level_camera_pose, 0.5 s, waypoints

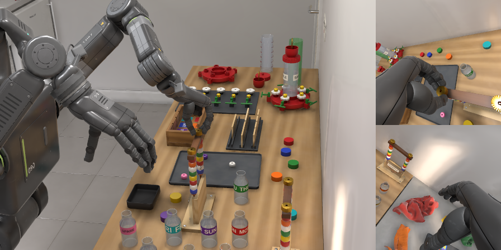R -149 482 823, 0 100 0, 98 0 -20, 96, tips 15 -12 123, 21 106 124, 4 106 125, -13 107 122, -28 104 102. L -6 667 1274, 0 100 0, -89 0 -45, 13, tips 15 -32 124, 25 -60 125, 7 -61 126, -10 -43 56, -22 -42 51. Base. Camera 914, -2 46 89, 100 5 0
R463621456500600500598500480096t500500500i500500500m500500500r500500500l500500500 L498667568500600500411500455013t500500500i500500500m500500500r500500500l500500500 B500500500

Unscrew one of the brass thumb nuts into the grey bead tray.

L498667568500600500504500400001t502483494i498508497m499510496l501501502
